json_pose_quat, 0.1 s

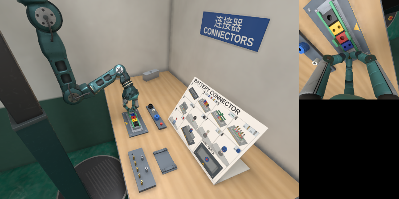R 337 -127 864, 1 0 -100, -12 99 0, 3, tips 0 -9 152, 9 5 152, -9 5 152. Base. Camera -83 -735 1432, 56 60 -56, 72 -69 -2
{"arm": {"position": [0.337, -0.127, 0.864], "rotation": [0.003, -0.059, 0.998, 0.002], "gripper": 0.003, "thumb": [0.000, -0.009, 0.152], "index": [0.009, 0.005, 0.152], "middle": [-0.009, 0.005, 0.152]}, "base": [0.000, 0.000, 0.000]}

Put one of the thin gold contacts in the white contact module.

{"arm": {"position": [0.337, -0.127, 0.861], "rotation": [0.004, -0.059, 0.998, 0.001], "gripper": 0.000, "thumb": [0.000, 0.000, 0.148], "index": [-0.002, -0.001, 0.146], "middle": [0.003, -0.002, 0.146]}}
